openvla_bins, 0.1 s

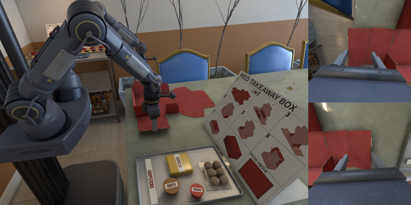R -3 94 838, 4 82 57, 15 56 -82, 71. L -71 -149 1236, 6 88 48, 13 47 -87, 71. Base. Camera 571, -5 -85 -52

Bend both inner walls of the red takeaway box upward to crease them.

129 137 130 128 128 128 161 128 134 135 128 128 128 163 128 128 128
